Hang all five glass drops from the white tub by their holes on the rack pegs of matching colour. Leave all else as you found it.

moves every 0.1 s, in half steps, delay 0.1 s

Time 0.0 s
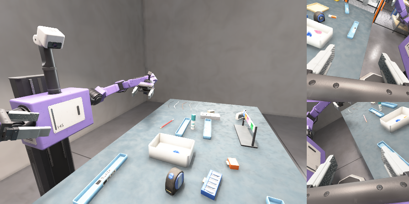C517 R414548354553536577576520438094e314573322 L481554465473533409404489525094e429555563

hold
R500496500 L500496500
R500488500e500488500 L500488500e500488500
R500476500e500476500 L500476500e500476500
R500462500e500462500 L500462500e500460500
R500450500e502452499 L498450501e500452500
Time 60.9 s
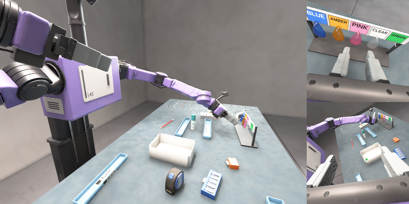C517 R469500332553536577576520438094e370525299 L610584435575560472471492405035e511532510

L389464464485478534465e491486524
L387472462485476534500e496488514
L387476460487474534500
L385480458487474534500
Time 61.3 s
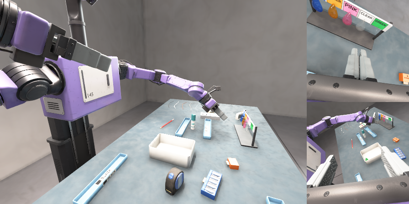C517 R469500332553536577576520438094e370525299 L591578429566571475487479403000e510530513

L385484458487472534500
L383488456489472534500
L383492456491472534500
L383496454491472534500
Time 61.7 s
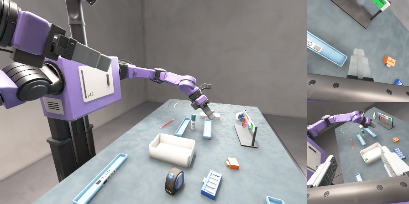C517 R469500332553536577576520438094e370525299 L571575421556581480508470405000e512528511

L385498454493470534500
L383500454493468532500
L385502454495468532500
L383504454495468530500e518512447
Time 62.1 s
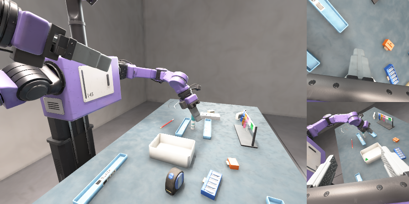C517 R469500332553536577576520438094e370525299 L551575413543589484531469410000e515527504

L385508454497468530500
L384512452499466530500
L388514452499466530500
L388518452501466528500
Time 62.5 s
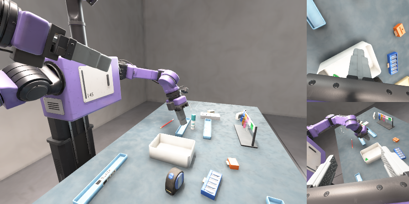C517 R469500332553536577576520438094e370525299 L531576405529595489553475419000e518530493

L391524456501466528500
L401528461503466528500
L413532465503466526500
L431534472505468524500
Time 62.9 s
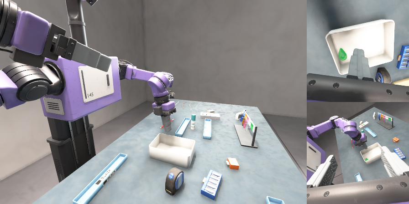C517 R469500331553536577576520438094e370525299 L513580397515599495572486432000e518535482

L447538478505470522500
L466536485505474518500
L482530491504480514500
L494518498502488508500
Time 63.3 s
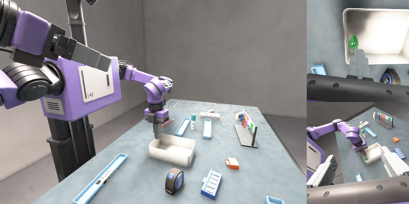C517 R469500331553536577576520438094e370525299 L504587394503600500584498446000e516541476

L498508500
hold
hold
L498518502500496500500
